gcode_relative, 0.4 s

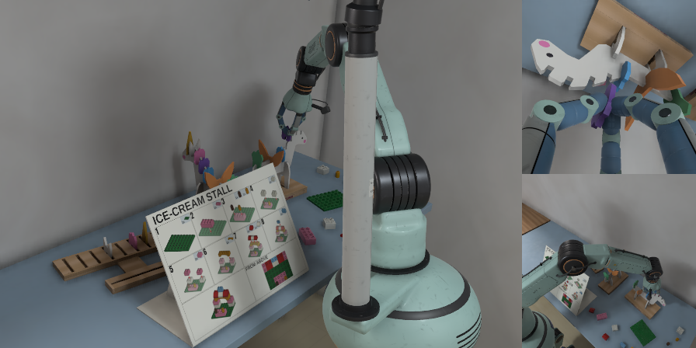R 552 -376 222, 25 -3 -97, 10 99 0, 2, tips 0 -10 146, 5 6 144, -6 6 143. Base. Camera -544 1040 900, 59 -69 -42, -74 -67 6

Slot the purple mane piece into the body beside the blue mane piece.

G91 G1 X0.6 Y-1.3 Z-15.1 A-1.7 B0.6 C0.5 S9.5
